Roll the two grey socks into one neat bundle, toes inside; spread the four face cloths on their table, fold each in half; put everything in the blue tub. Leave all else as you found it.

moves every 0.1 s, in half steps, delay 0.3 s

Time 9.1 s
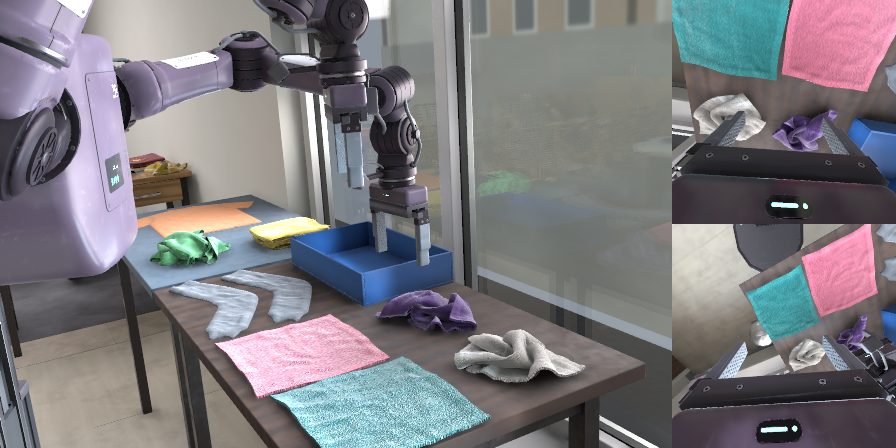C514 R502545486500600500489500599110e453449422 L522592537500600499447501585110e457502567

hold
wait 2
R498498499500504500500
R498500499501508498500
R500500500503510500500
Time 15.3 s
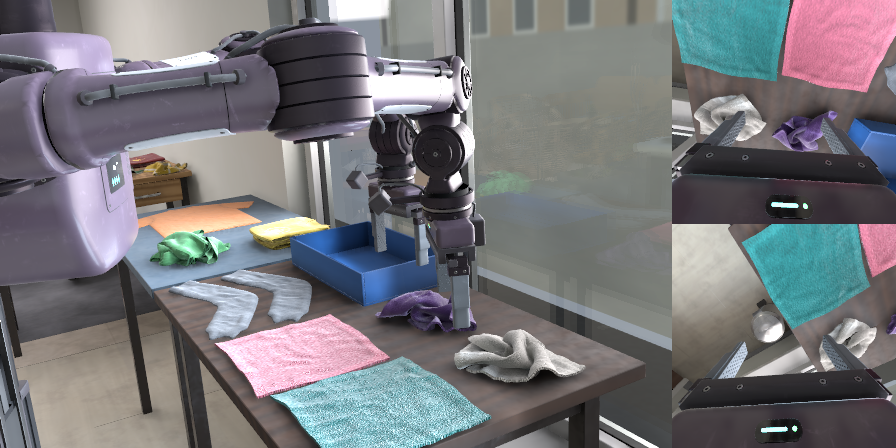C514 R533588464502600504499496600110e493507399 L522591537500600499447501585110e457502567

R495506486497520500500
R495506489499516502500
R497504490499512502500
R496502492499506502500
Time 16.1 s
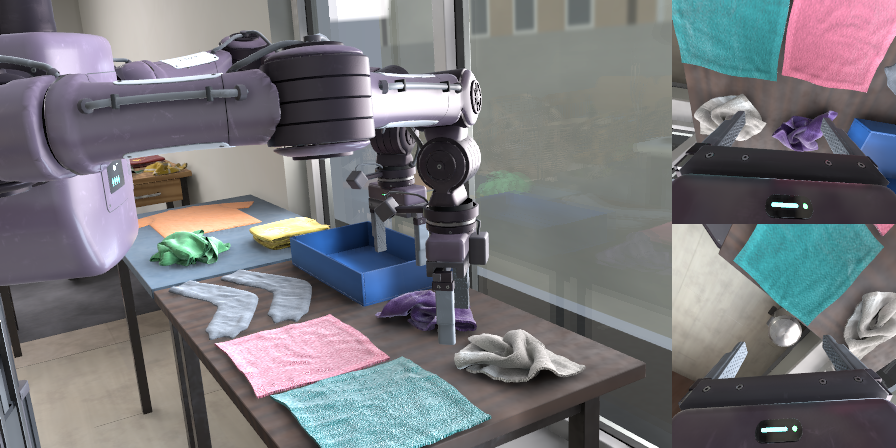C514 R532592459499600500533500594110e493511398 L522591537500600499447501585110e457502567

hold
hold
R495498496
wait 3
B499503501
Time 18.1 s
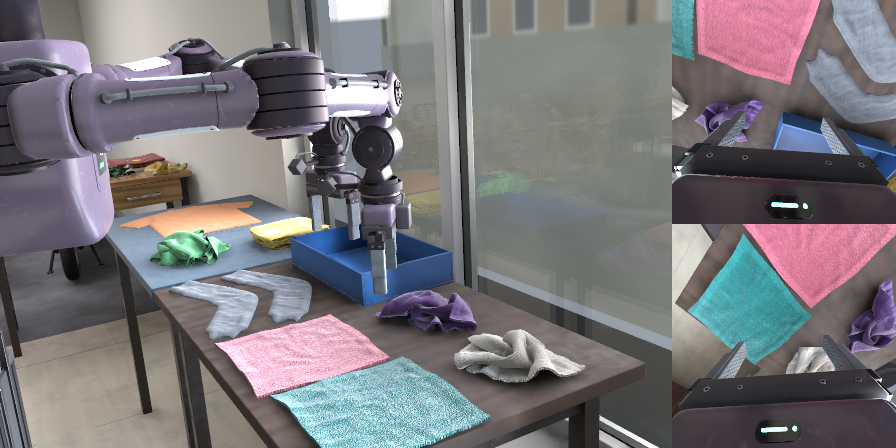C514 R511592513500600500520500598110e481511447 L490591589500600500435500576110e421501610

L500500497502500501500 B479556530
B480552529
B482548527
B484544524
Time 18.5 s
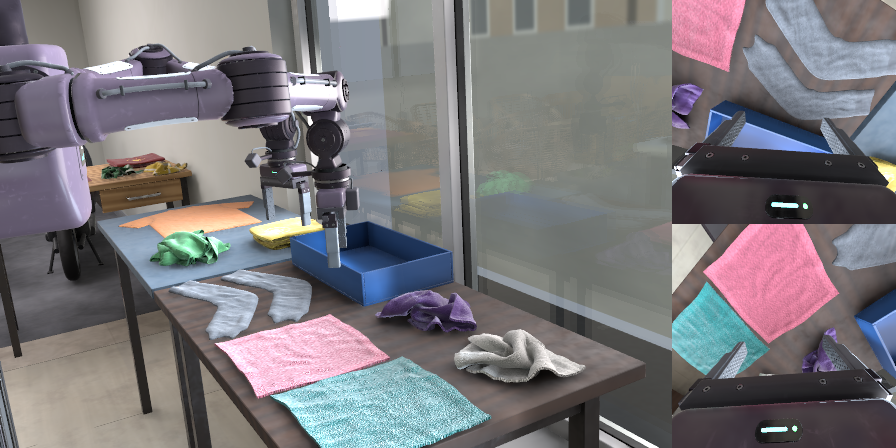C514 R491591549500600500510500599110e469511480 L463591623500600499428501570110e393502637

B486539521
L501498496 B489533518
B491525514
B494518510
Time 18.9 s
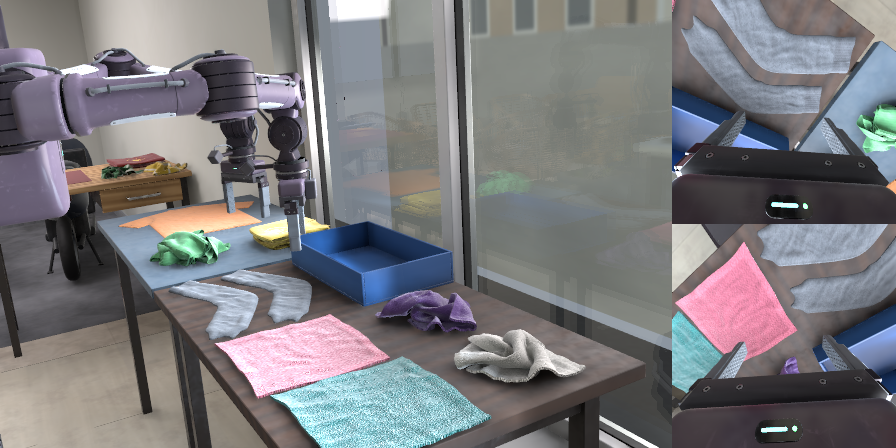C514 R472591578500600500502500600110e455511507 L437591649500600500423500563110e367501656

B496510505
hold
hold
hold
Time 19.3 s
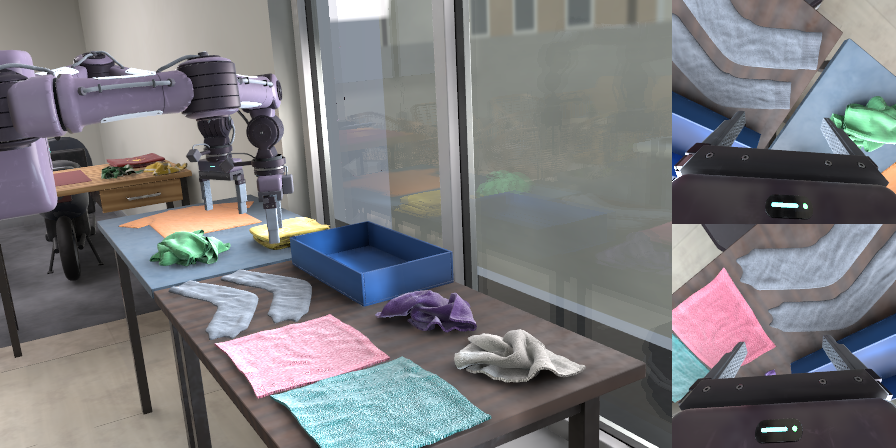C514 R462591592500600500498500600110e448511521 L424592661500600500420500560110e353501666

hold
hold
hold
hold
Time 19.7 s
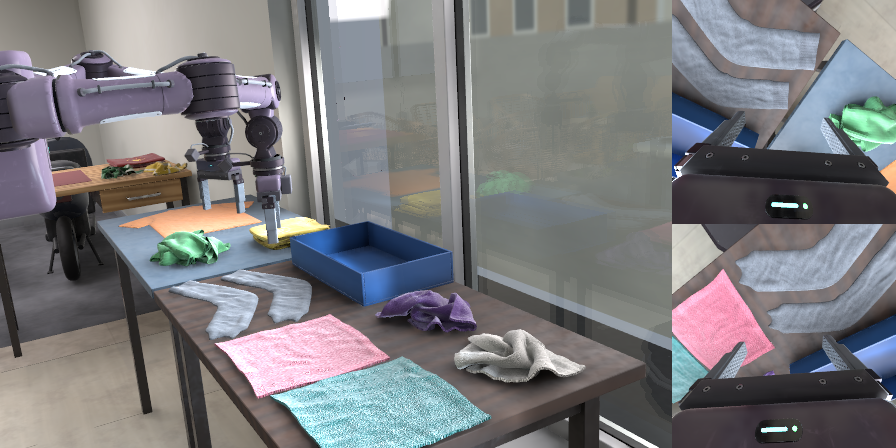C514 R461592593499600500497500600110e447511522 L423591661500600500420500560110e352501667

hold
hold
R502532494500500500489 L506532495500500500489
R503566492500502500479e497526510 L514566495500498500479
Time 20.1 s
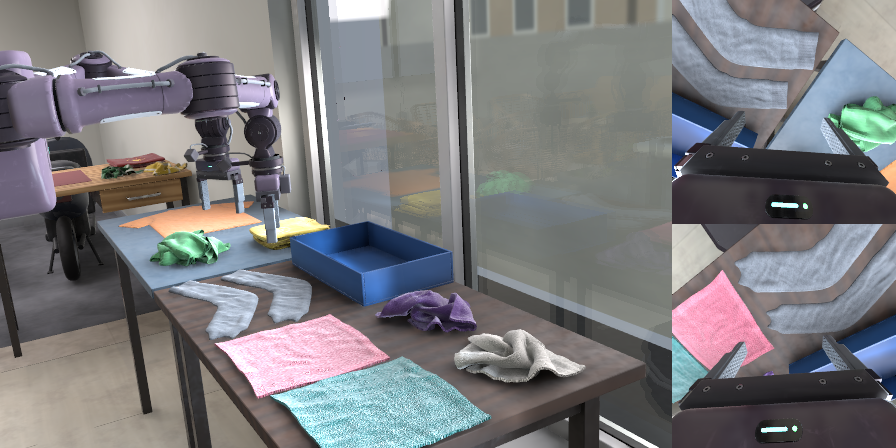C514 R460591594500600500497500600110e447511522 L422592662500600500420500560110e351501667

R506576492e496530512 L517576497
R509568491501502498468e497532510 L517568497501498498470
R505564489501502498500 L514562495
R503560490500502500480 L510560493500500500489
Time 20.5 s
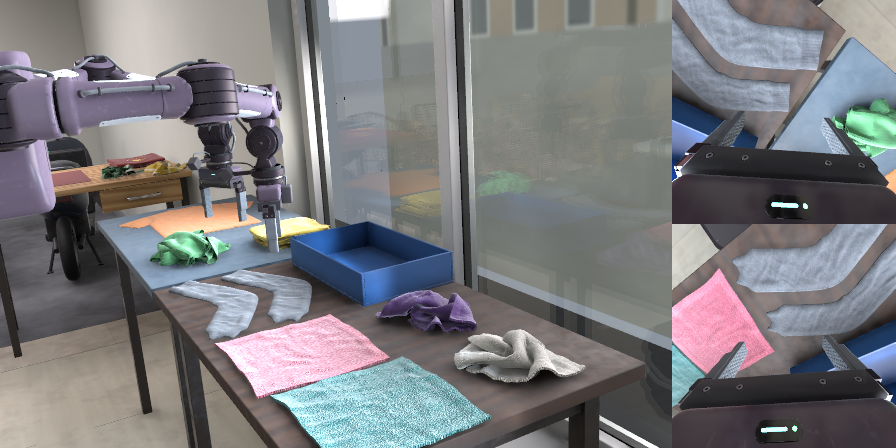C514 R461599593500600500498500600110e447513523 L424599662500600500419500559107e354505666

R503556492500502500500 L510554493500500500500
R505552494501502498489 L510550497501498498489
R504546495501502498500 L508546499e525526483
R501540496500502500490 L505540496500498500490e524518480
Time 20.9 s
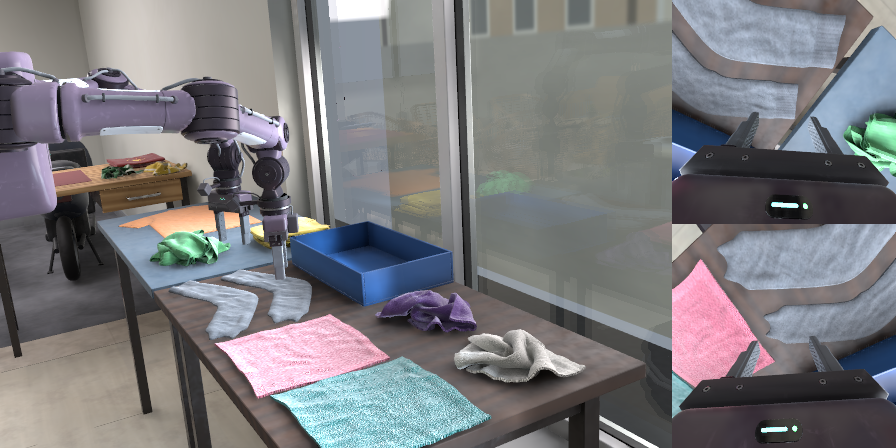C514 R462614592500600500499500600067e446521524 L427614662500600500419500559067e360513663

R499536494500502500500 L504534495
R499530494 L501530496
R498526496 L500526497
R498522499 L498522499
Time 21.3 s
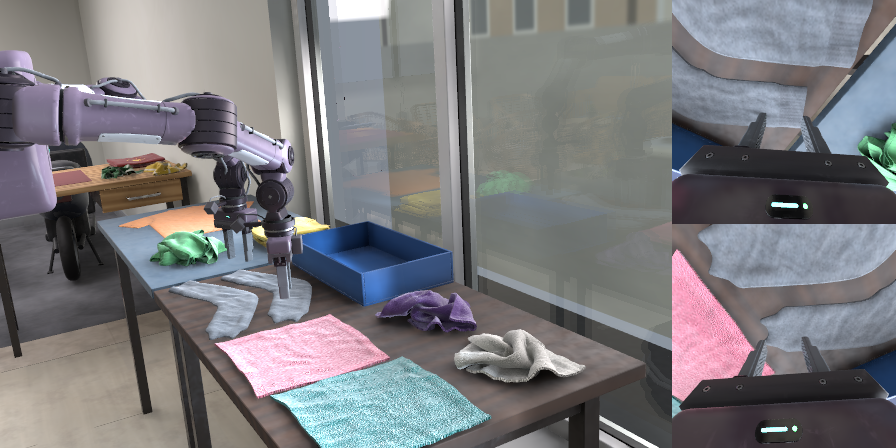C514 R463625591500600499501501600046e444526526 L430625661500600500418500557046e365518660

R498520499 L498520499
R498518496 L498516499
R498514496 L498512496
R498508496e492518504 L500508497
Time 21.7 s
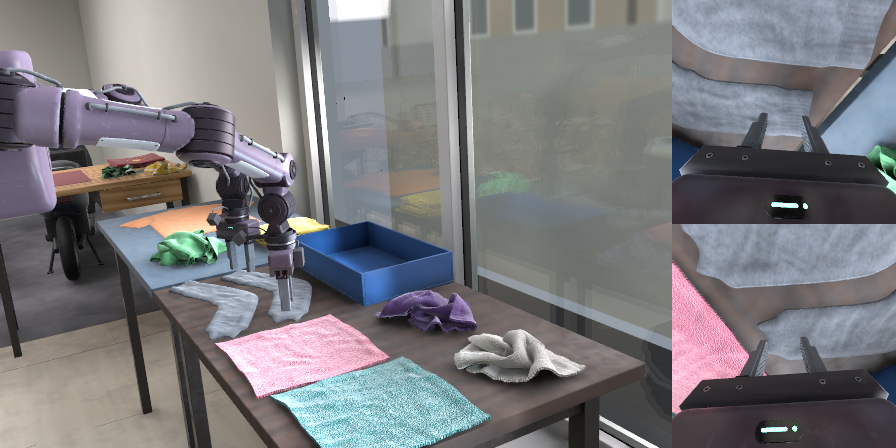C514 R464631591500600500501500600046e443530527 L430631661500600500418500557046e366522659

R498504496
R498500496 L497500498
hold
hold
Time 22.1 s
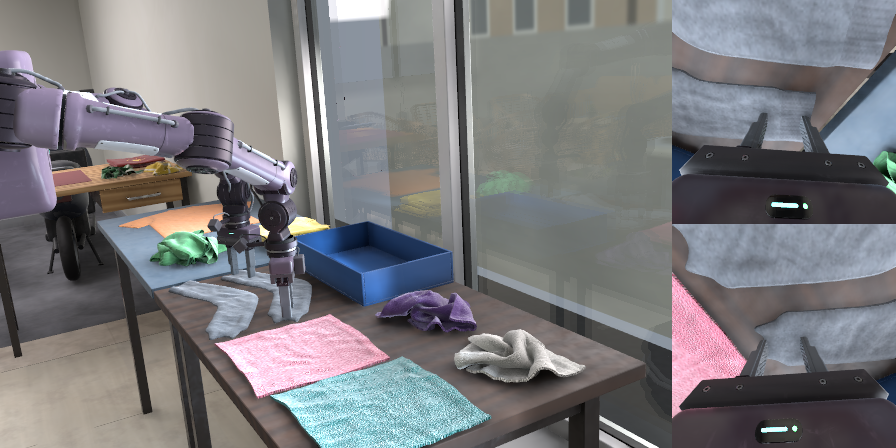C514 R464635591500600500501500600046e442533528 L430635661500600500418500557046e367524658

hold
hold
hold
L497496498
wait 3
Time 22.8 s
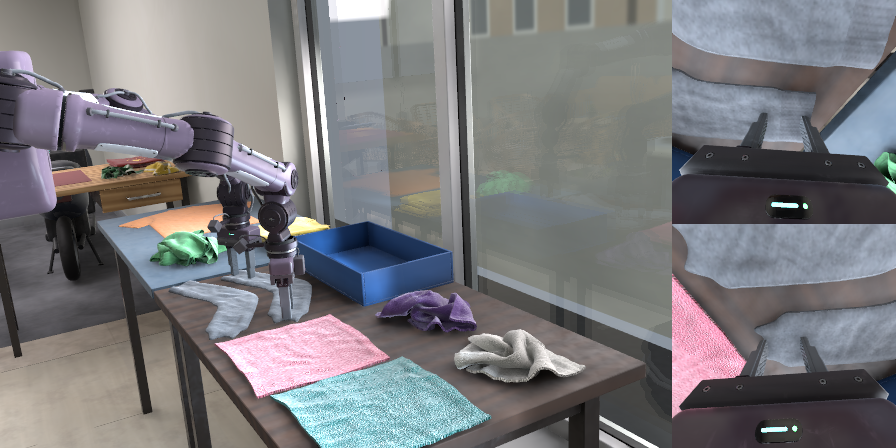C514 R464635591500600500501500600046e441533528 L430635661500600500418500557046e367524658

R500502497 L498502499
R500506497 L498506499
hold
hold
R498500496
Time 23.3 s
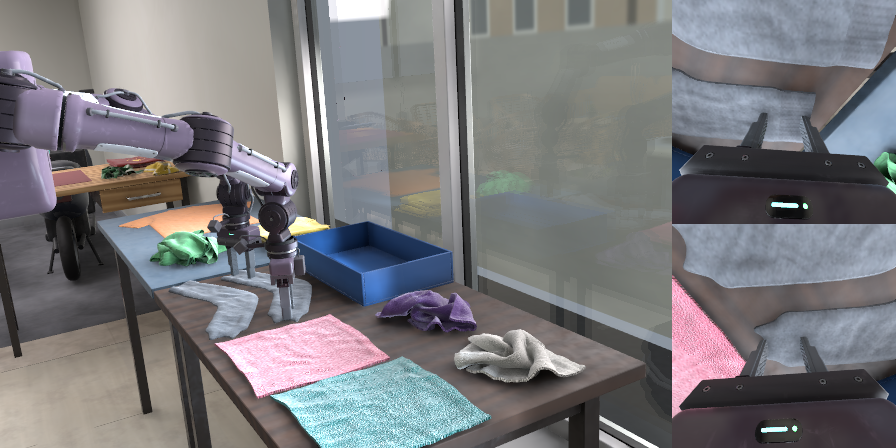C514 R464635591500600500501500600046e441533528 L430635662500600500418500557046e367524658

hold
R498502496 L498502496
R498504496500502500500 L498504496
hold
R498504496500500500500
hold
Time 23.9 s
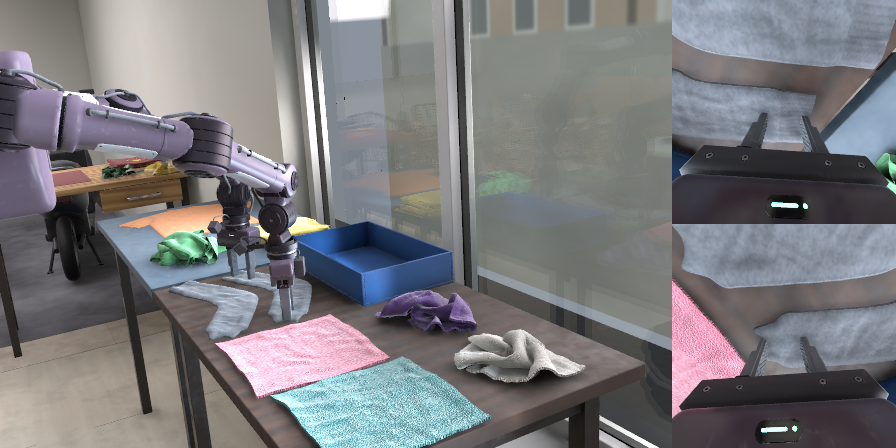C514 R464636591500600500501500600046e441534528 L430636662500600500418500557046e367525658

hold
R497504500500500500496e491514509 L501504496500500500496
R498504503500500500492e489516515 L503504492500500500491
R498504503e490510517 L506504492
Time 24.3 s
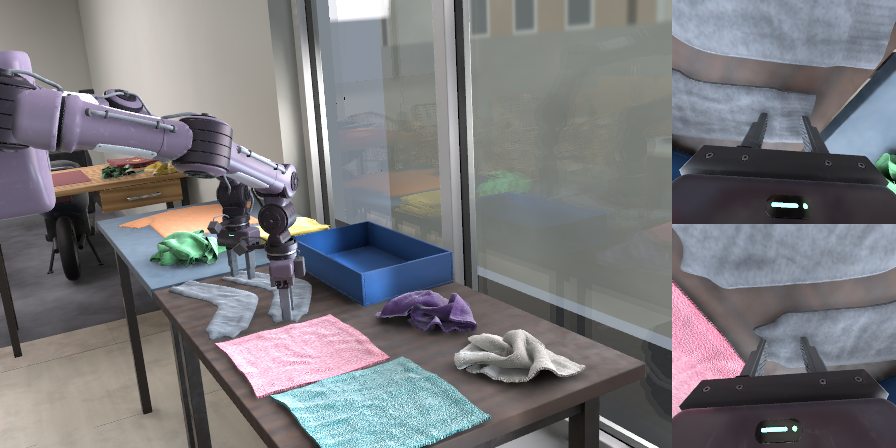C514 R464636591500600500502500600046e441534528 L430636662500600500418500557046e367525657

R498504506500500500490 L505504494500500500494
R498504506 L505504494
R498504503499500502493 L505502494500500500497
R498502503 L503502492
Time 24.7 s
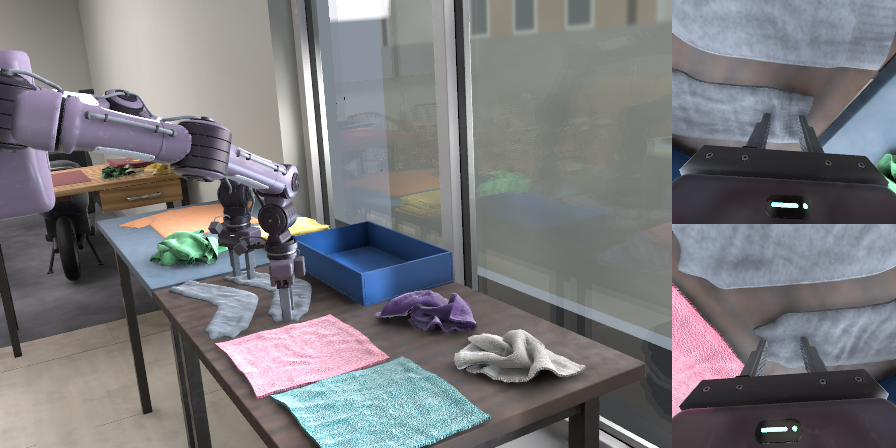C514 R464636592500600500502500600046e440536528 L431636661500600500418500557037e368525657

R498502503500500500496 L503502492500500500496
R498504503 L505502494
R499502502498500499497 L502502494500500500496
R498502503 L502502494
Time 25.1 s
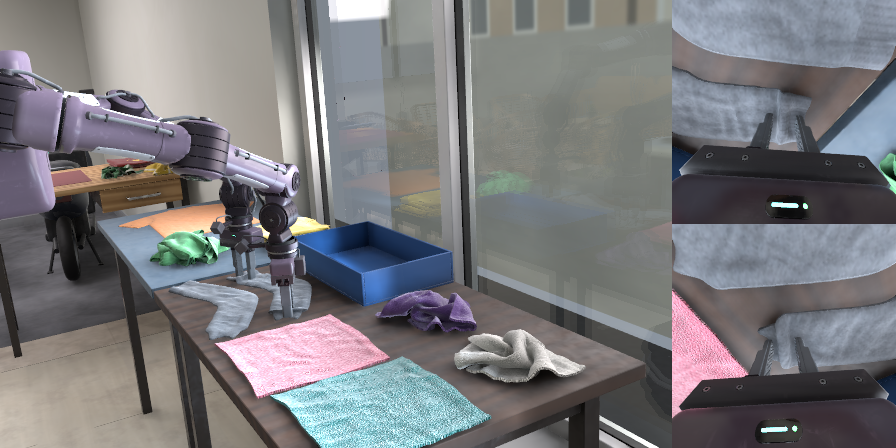C514 R464636593500600500502500600031e439536530 L432636660500600500418500557031e369525656

R499502502500500500496 L501502496500500500496
R497502500 L501502496
L501502496
R498502499500500500496 L501502496500500500497
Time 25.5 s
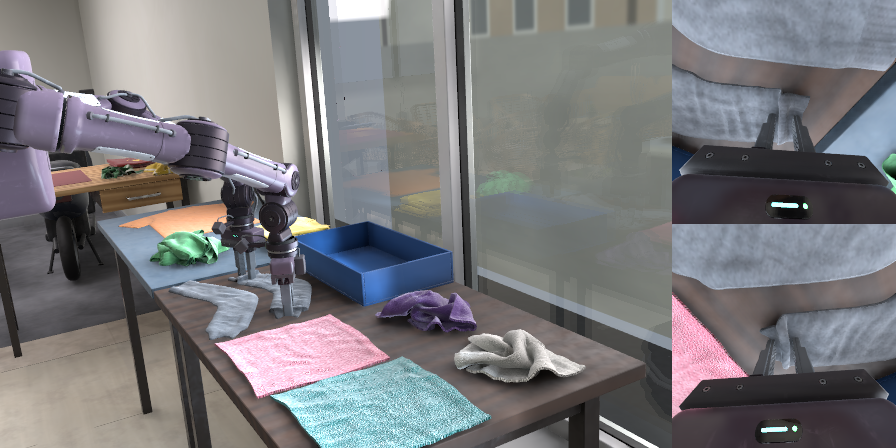C514 R464636594500600500502500600024e438536532 L433636659500600500418499557023e370526655

hold
R498502499 L500502497
hold
hold
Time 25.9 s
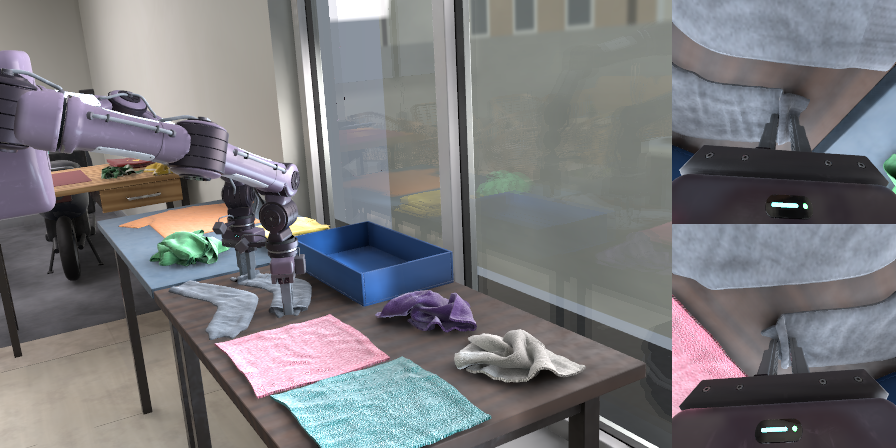C514 R464636595500600500502500600016e438536532 L433636659499600500418499557016e371526655

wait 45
R497502498500500500496 L500502497501500498496
hold
hold
L500502497500500500497
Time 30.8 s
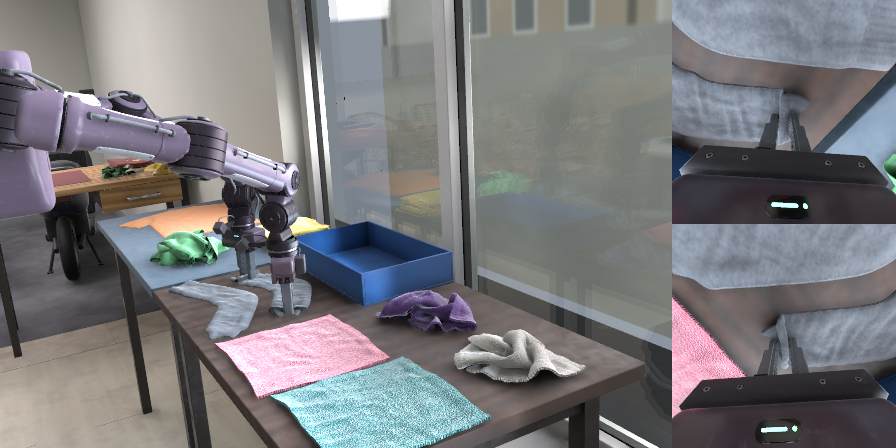C514 R464636595500600500502500600016e438536533 L433636659499600500418499557016e371526655

hold
hold
R498502496500500500494 L498502499500500500495
R498502496500500500494 L498502499500500500495
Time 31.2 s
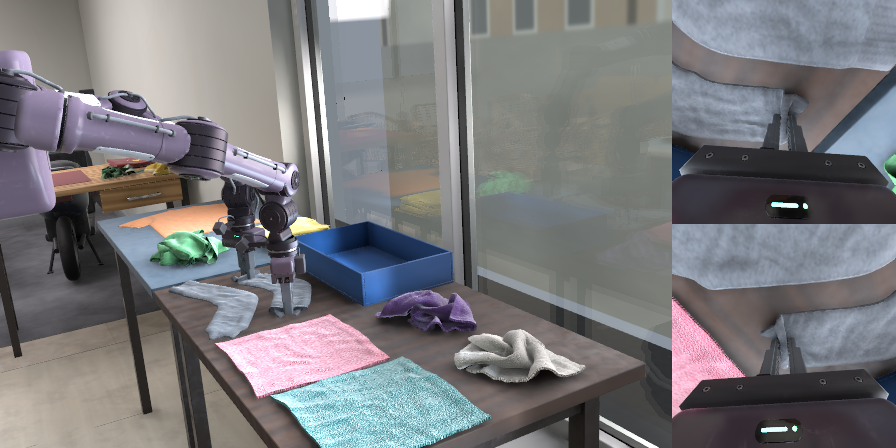C514 R464636595500600500502500600012e438536533 L434636659500600501418499557009e371526655

L497502498
hold
hold
hold
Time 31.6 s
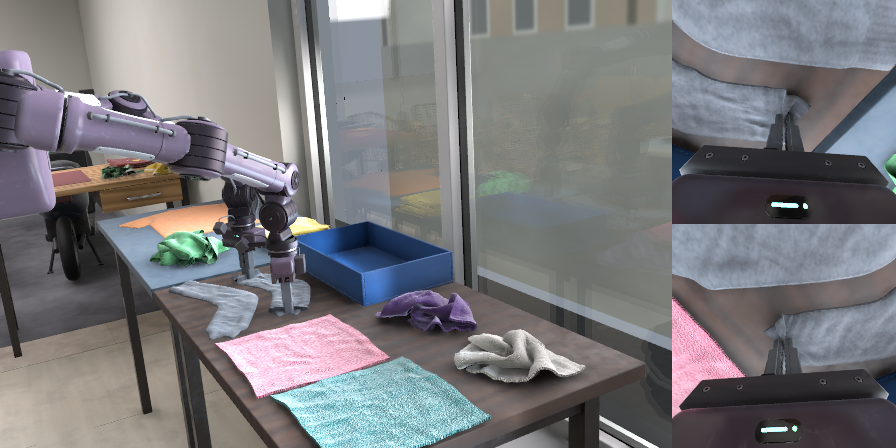C514 R464636595500600500502500600004e438536533 L434636659500600501418500557003e371526655

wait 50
R496494495 L495492496
R494484495 L494484495
R492476494 L492476497
R492474494 L492474494
R493474493 L492474494
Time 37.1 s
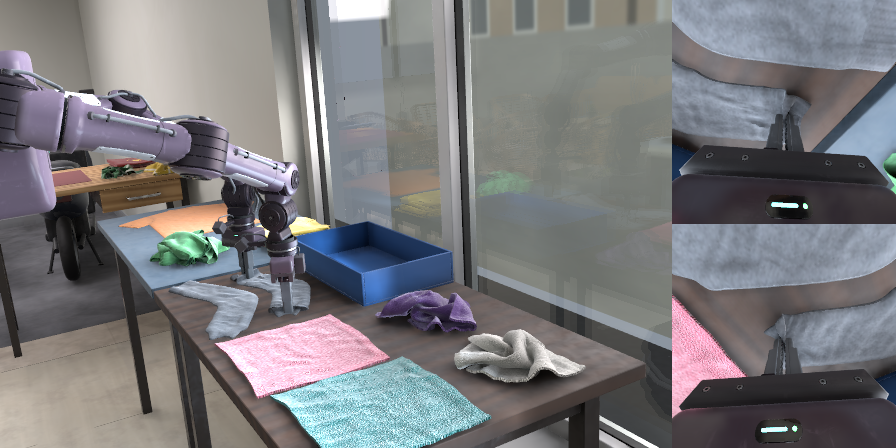C514 R463635595500600500502500600004e438536532 L433635659500600501418499557003e370525655

R493474493 L494474495
R492476494 L494476495
R494478495 L494478495
L495486496
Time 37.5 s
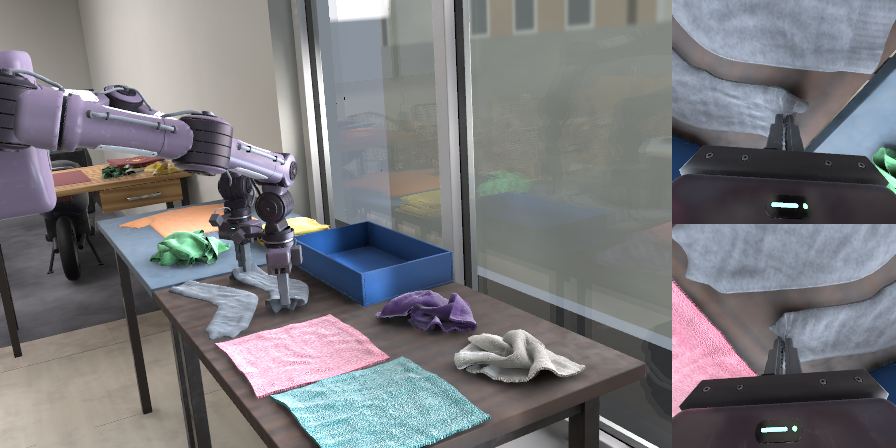C514 R462631595501600500502500600004e441533529 L432630658500600501418499557003e368522658

L498494496
R498498496
hold
R500498497
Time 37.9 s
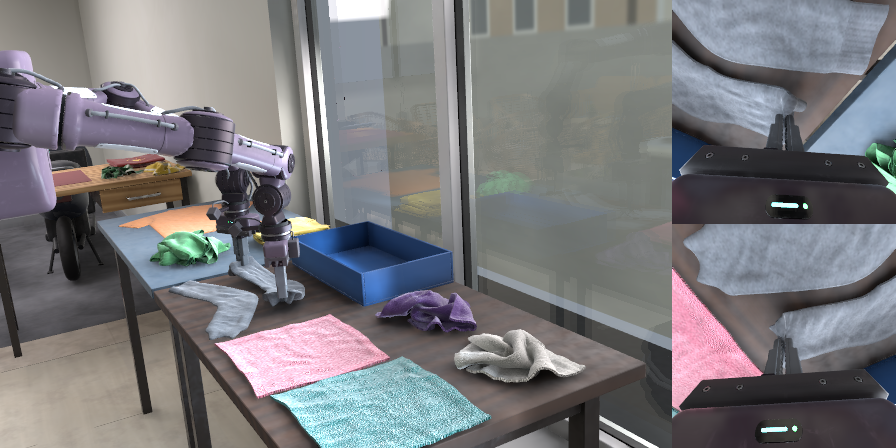C514 R461626594500600500502500600004e442532527 L431626658500600501418499557003e366520659

R496498495 L495498496e506494495
R478498486 L478496486
R458496477 L459494478
R450494474 L453494476
R452494475e503522472 L456494475
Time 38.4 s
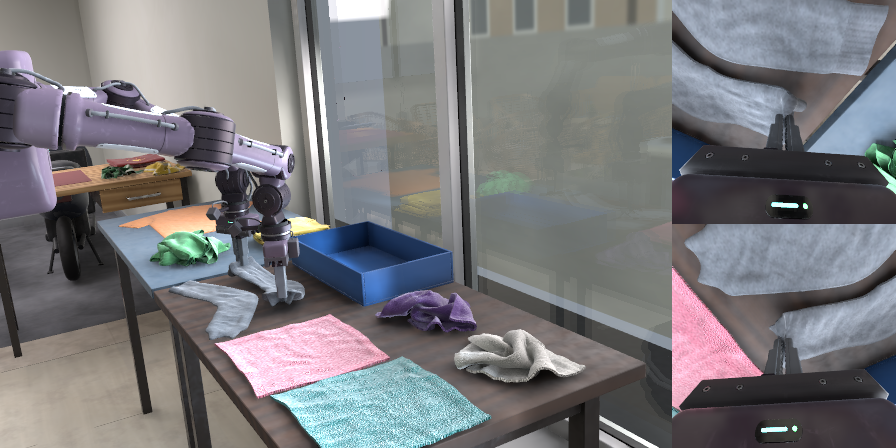C514 R461626594500600500502500600004e442532527 L431626657500600501418500557003e366519659

R455498477e494544471 L458496477
R461500479e486560472 L461498479
R470500480e482554477 L462498480e472514512
R482500487e488530489 L469498482
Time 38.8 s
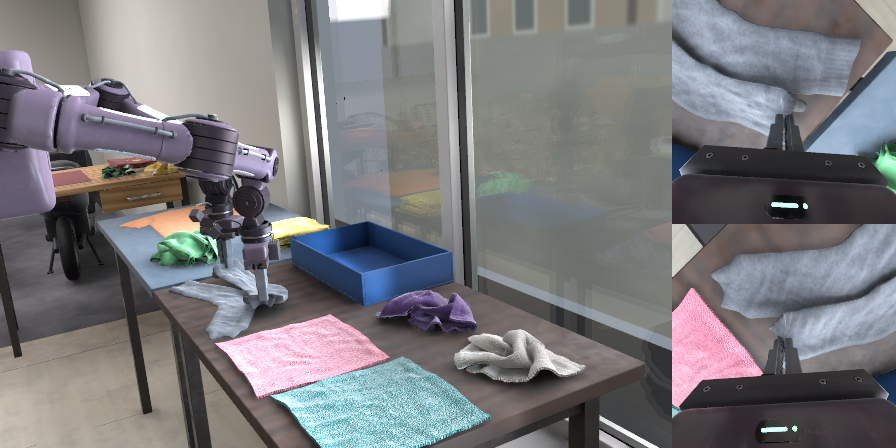C514 R450625589501600500502500600004e444534519 L421625652500600501418500557003e359518664

L481498489
hold
hold
R500500497
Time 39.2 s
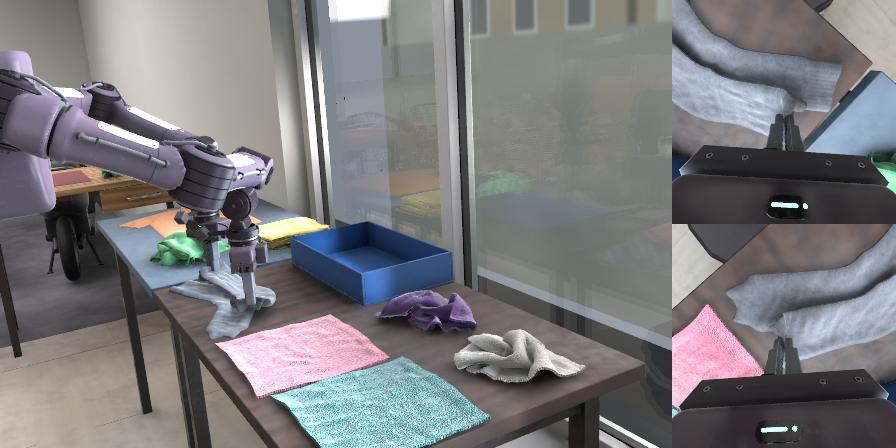C514 R445626586500600500502500600004e441545514 L414625649500600501418500557003e352519667

hold
hold
L497500498
Re498496503 Le505500496
R500500497e496492502 Le508496496
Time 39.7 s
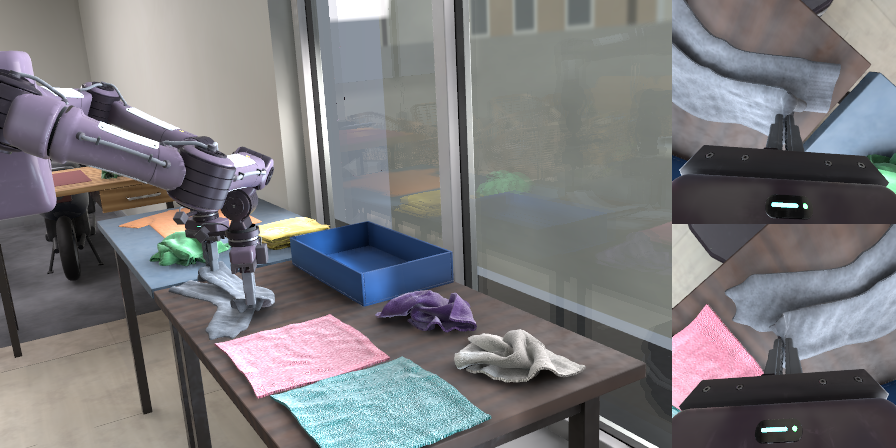C514 R445626586500600500502500600004e441545514 L414625649500600501418499557003e352519667

Re495488504 Le509492494
Re494484505 L500500497e510490493
R498500499e494480505 Le513486492
Re493478507 Le513484492
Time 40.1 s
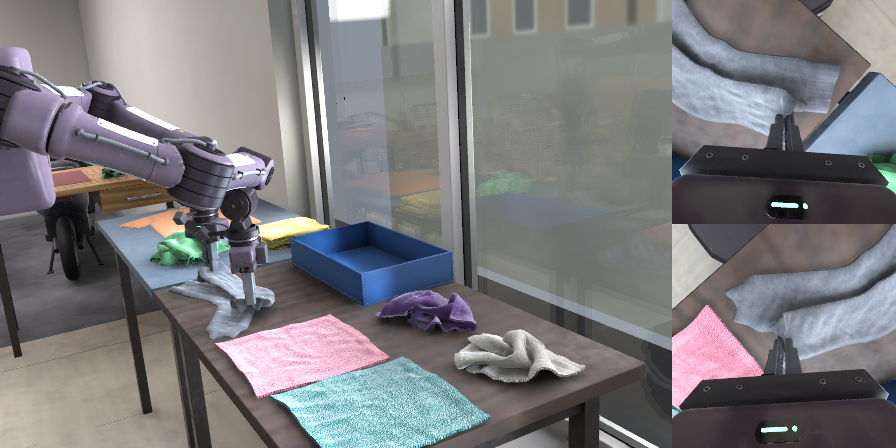C514 R445626586500600500502500600004e441544514 L413625649500600501418499557003e352519667

Re491476506 Le514484491
R500498497502500501500e490474507 Le513484489
Re489472509 Le514482488
Re489472512 Le515482486
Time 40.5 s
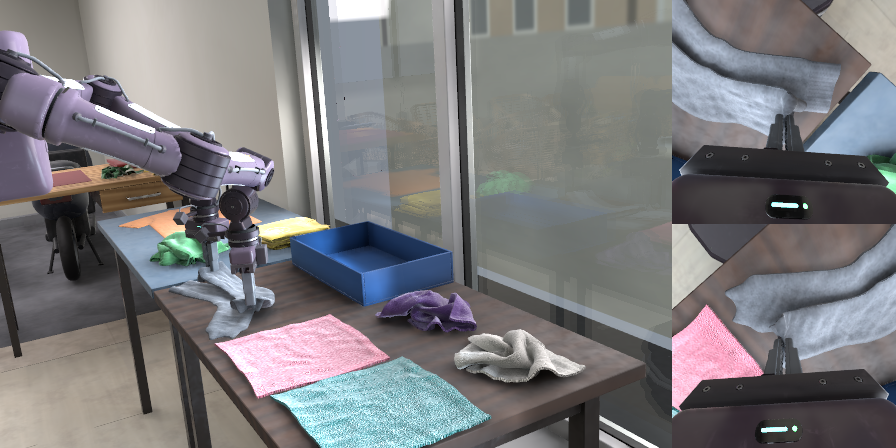C514 R445626586500600500502500600004e440540515 L414625649500600501418500557003e354516666

Re489472512 Le515482486
Re488474513 Le514484488
Re488476513 Le512486487
Re491480513 Le511488488
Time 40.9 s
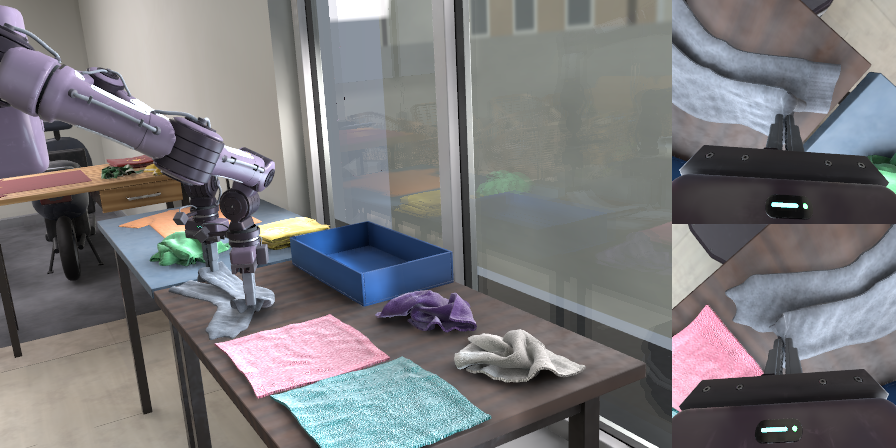C514 R445626586500600500502500600004e438534516 L414626648500600501418499557003e356511664

Re492482511 Le510490490
L498496496
R498496496e496490509 Le506496495
R498496496 L498496499
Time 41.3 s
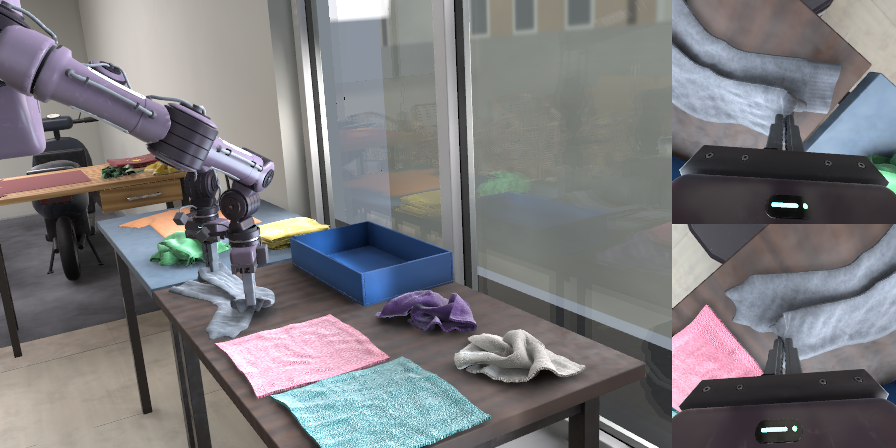C514 R445626586500600500502500600004e436528517 L414626649500600501418499557003e358508661

hold
hold
hold
hold
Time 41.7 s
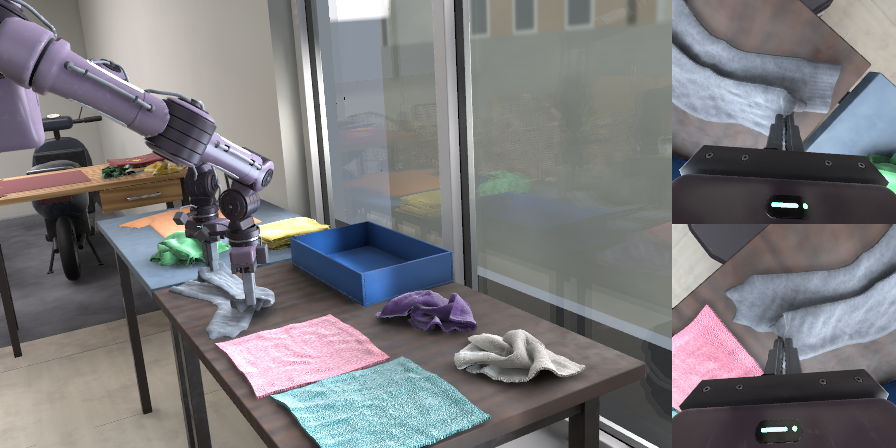C514 R445626586500600500502500600004e435526518 L414625649500600501418499557003e359506661

hold
Re489514502
R498498499e476534495
Re469542492
Re466540495
Re465538497
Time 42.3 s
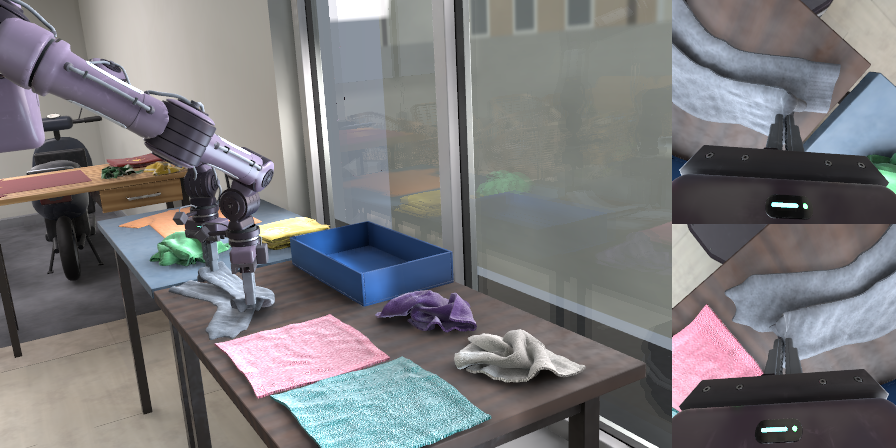C514 R445626586500600501502499600004e434528517 L414625649500600501418499557003e359506661

Re464536499
R500498497e460534501
Re459532502
Re459530502
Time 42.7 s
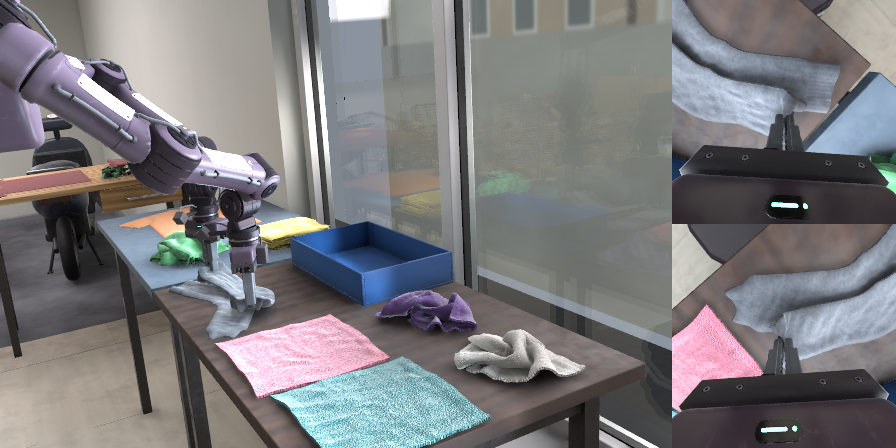C514 R445626586499600500502500600004e427537515 L414625649500600501418499557003e359506661

Re456530503
Re456528503
Re458524504
Re459520502
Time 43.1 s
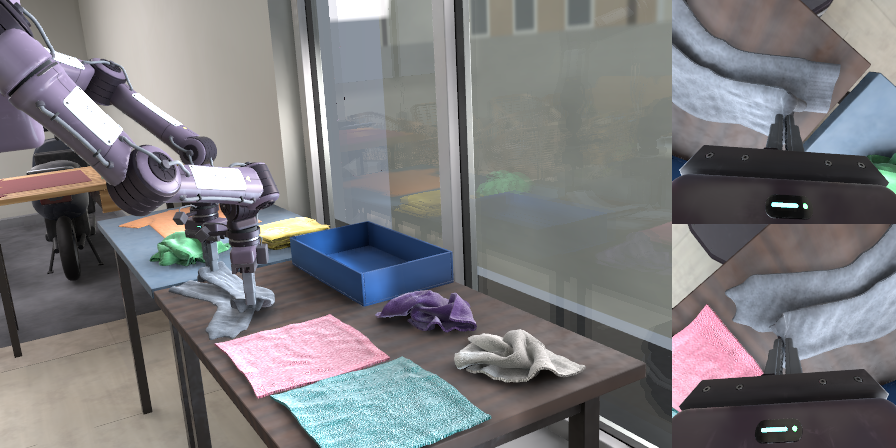C514 R445626586499600500502500600004e418545514 L414625649500600501418499557003e359506661

Re459518502
Re462516502
Re466514500
Re470512500
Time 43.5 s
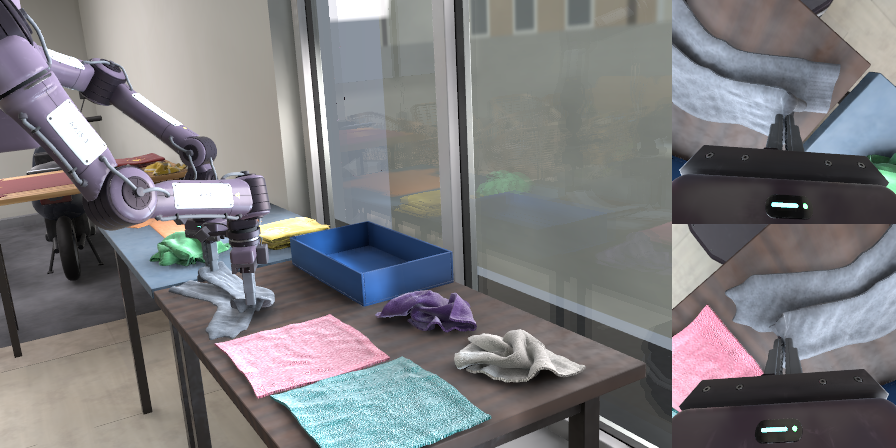C514 R445626586499600500502500600004e407551514 L414625649500600501418499557003e359506661

Re473508500
Re479506502
hold
hold
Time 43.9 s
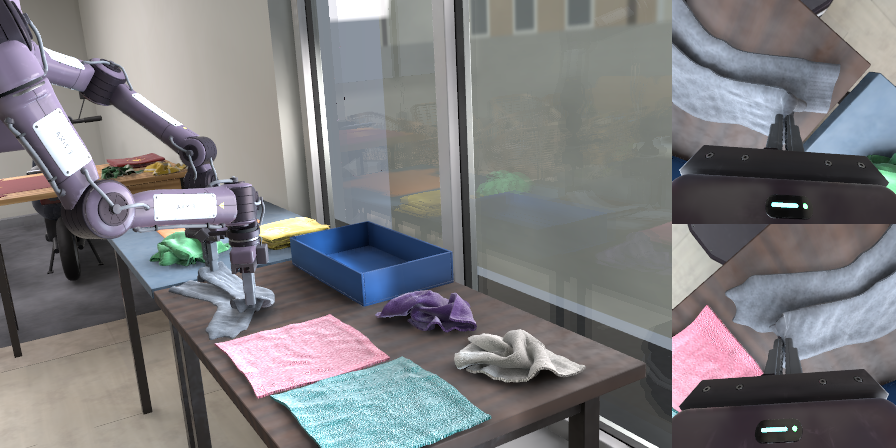C514 R445626586499600500502500600004e398555514 L414625649500600501418499557003e359507661

hold
hold
R500498497
hold
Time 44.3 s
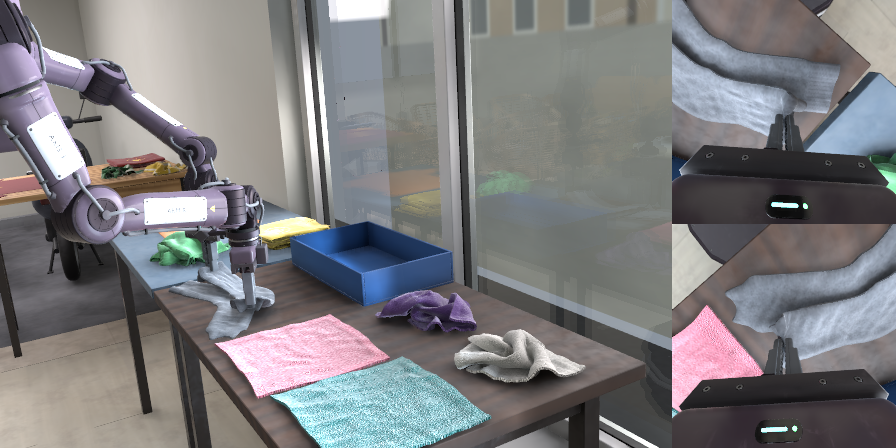C514 R445626586499600500502500600004e395556514 L414625649500600501418499557003e359506661

L498498496e495518496
Le480532498
Le475540497
Le475542494
Le477542491
Le479540488
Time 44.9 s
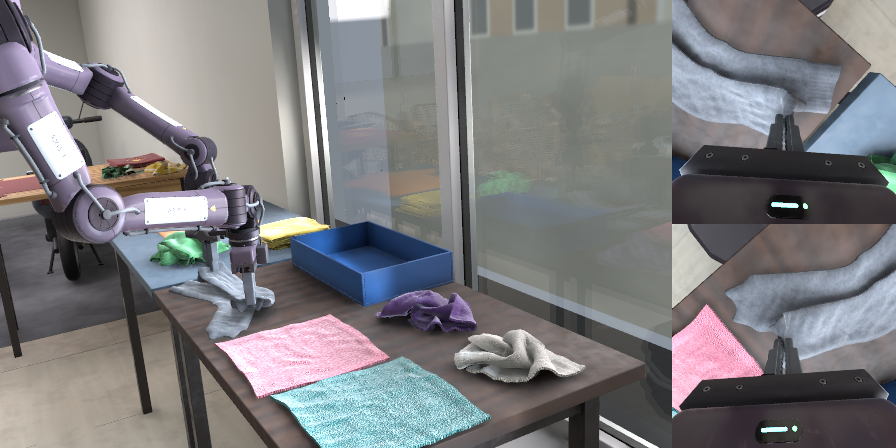C514 R445626586500600500502500600004e395555514 L414625648500600501418500557003e356510661

L500498497e482542484
Le480542483
Le482540480
Le484540478
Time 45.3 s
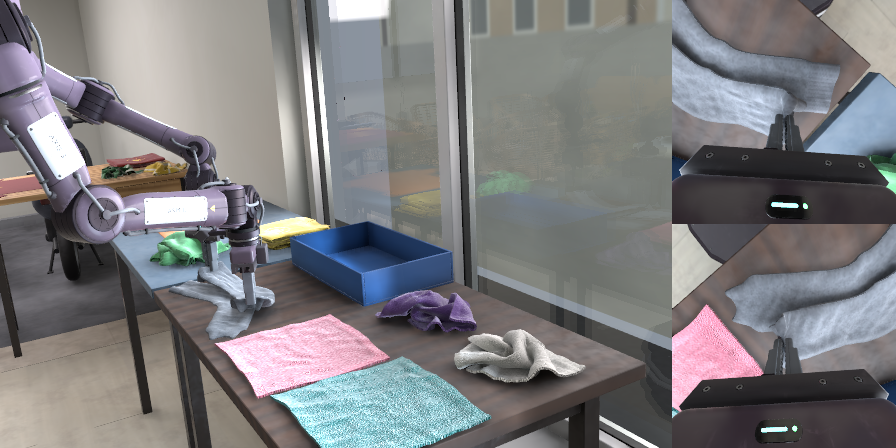C514 R445626586500600500502500600004e395555514 L413625648500600501418499557003e350519659

Le486540475
Le487538473
Le488536472
Le491538469
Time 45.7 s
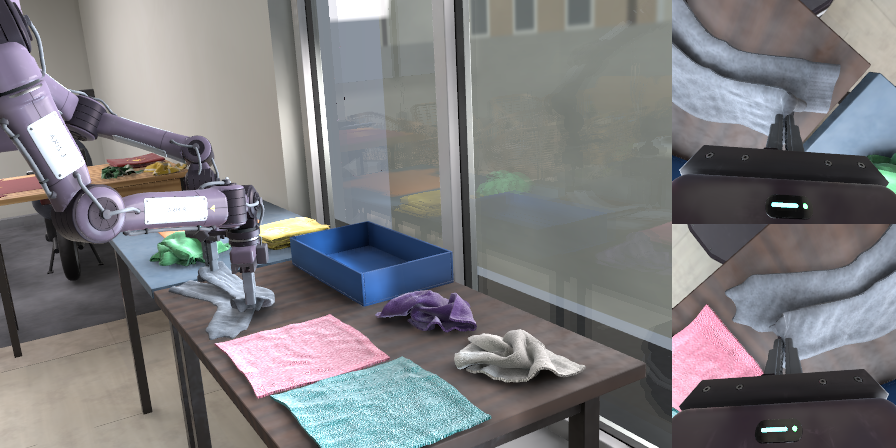C514 R445626586500600500502500600004e395555514 L414625648500600501418499557003e345528656

Le491538464
Le493536463
Le495534462
Le497532460
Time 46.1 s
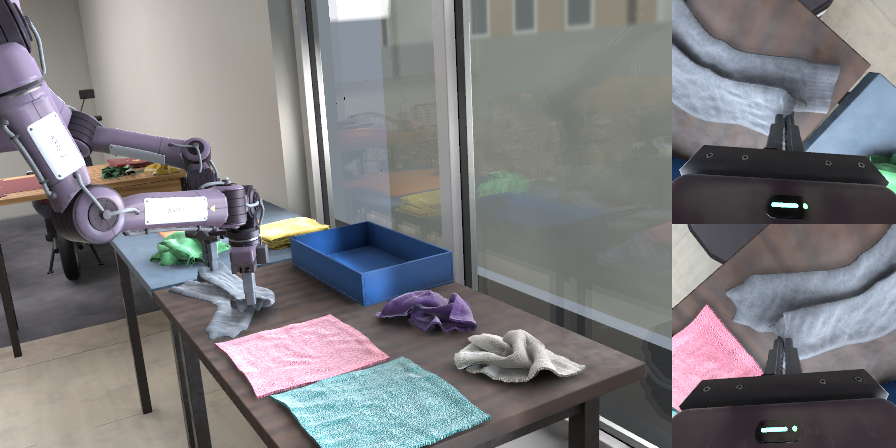C514 R445626586500600500502500600004e395555514 L414625648500600500418500557003e341536650

Le499530457
Le499530454
Le500528453
Le501524454
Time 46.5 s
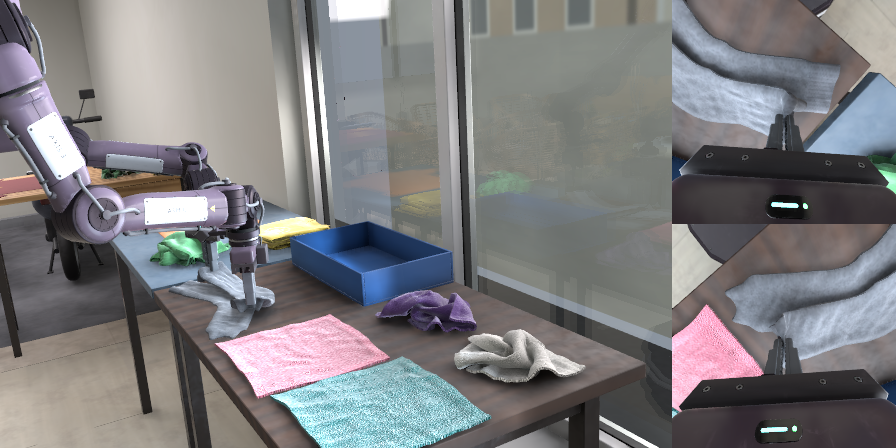C514 R445626586500600500502500600004e395555514 L413625648500600500418500557003e339544641

Le500522456
Le500520456
Le499518457
Le500512470
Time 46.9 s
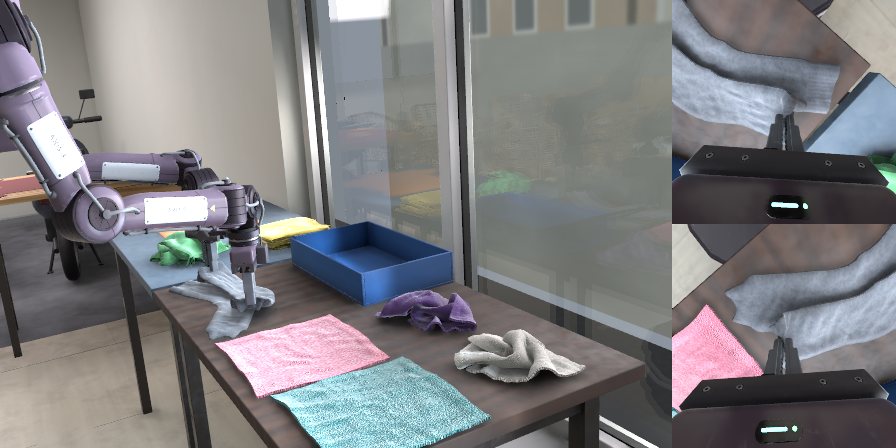C514 R445626586500600500502500600004e395555514 L413625648500600500418500557003e338550631

hold
hold
L500498500
hold
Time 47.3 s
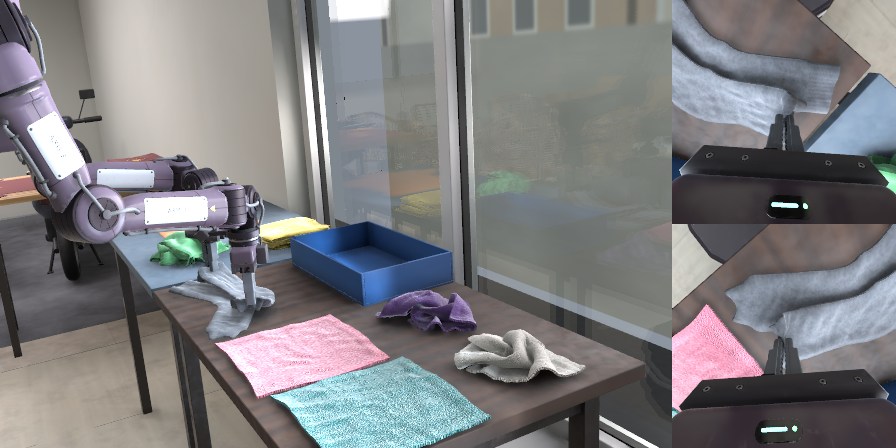C514 R445626586500600500502500600004e395555514 L414625648500600500418500557003e337555621

hold
R489500492 L492498494
R477500488 L484500491
R473502486 L483502490
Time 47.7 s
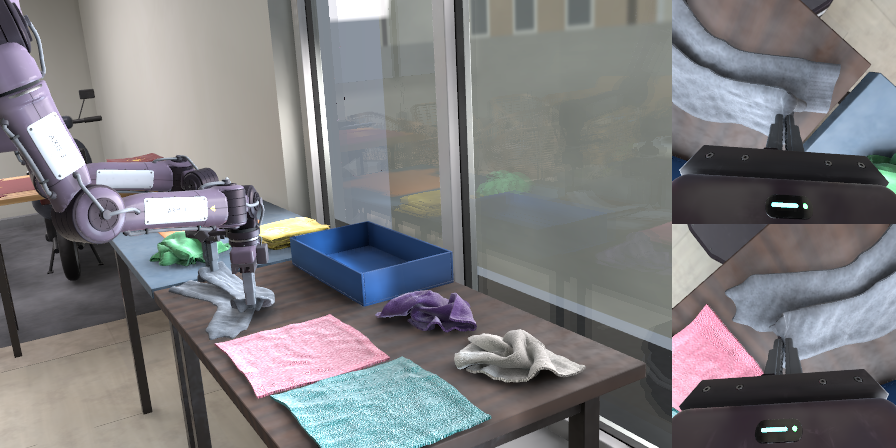C514 R445626586500600500502500600004e395555514 L414625649500600501418499557003e337555621

R475504487 L483504490
R478506489 L484506491
R483506490 L486506492
R484508488 L486508492
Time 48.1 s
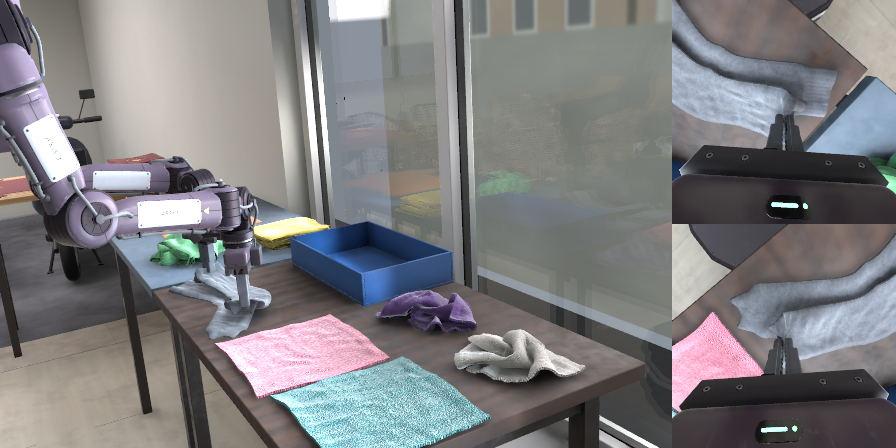C514 R442626585500600500502500600004e392557512 L412626648500600501418499557003e335555620

R483510490 L487508491498500499500
R484512491 L485510489
R485514489498500499500 L484514491
R487516491 L486516492
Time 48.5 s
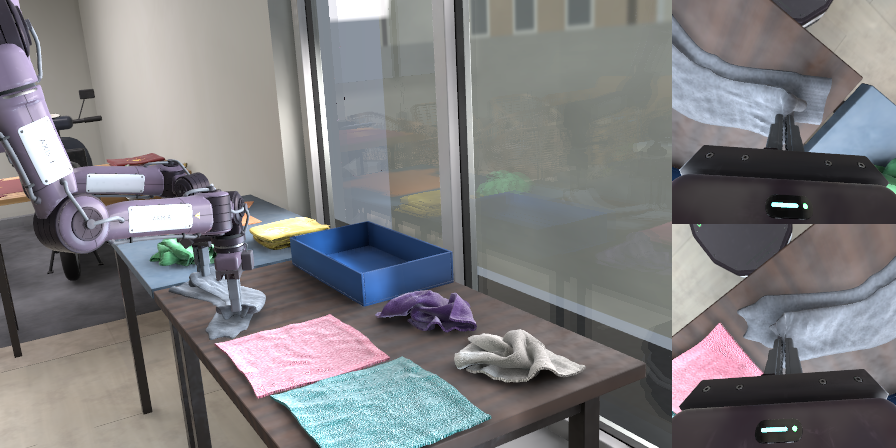C514 R437628582500600500502500600004e390558509 L408628646500600501418499557003e332556620

R487518493 L486516492
R489520492 L486518492
R490518493 L489518492
R494510495501500498500 L494510495
